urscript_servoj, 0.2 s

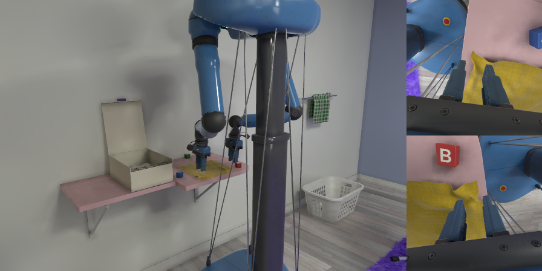R joints -49 -28 115 -3 -84 -41, 226 -80 72, 7 0 -100, -100 0 -7, 29. L joints -28 -35 118 -2 -79 -61, 225 153 72, 7 0 -100, 100 1 7, 29. Torso joints 824. Base. Camera -951 1022 556, 78 -59 -21, -61 -80 -1
servoj([-0.8529, -0.4839, 2.0015, -0.0581, -1.4626, -0.7177]) # right
rq_move(178) # right
servoj([-0.4898, -0.6157, 2.0679, -0.0383, -1.3791, -1.0700]) # left
rq_move(178) # left
set_torso([0.824])
set_base([0.000, 0.000, 0.0000])

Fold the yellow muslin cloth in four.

servoj([-0.8530, -0.4850, 2.0017, -0.0580, -1.4619, -0.7176]) # right
servoj([-0.4963, -0.6150, 2.0675, -0.0389, -1.3795, -1.0639]) # left
set_base([0.000, 0.000, -0.0002])
